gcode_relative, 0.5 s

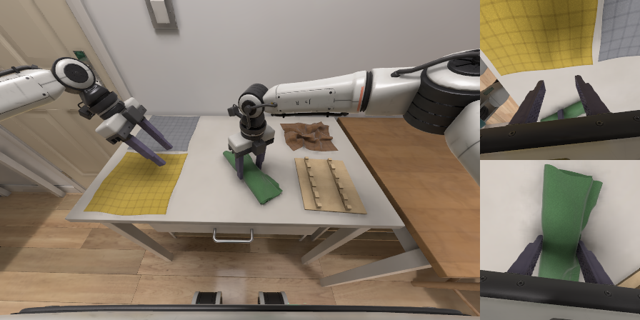R 495 -32 818, 0 0 -100, 51 -86 0, 65. L 505 244 891, 0 -43 -90, 100 -2 0, 60. Base. Head 0 48. Camera 149 0 1260, 67 0 -74, 0 -100 0

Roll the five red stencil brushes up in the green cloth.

T1 G91 G1 X-5.8 Y-13.2 Z0.6 A-0.3 B-0.2 C-14.5 S62.3
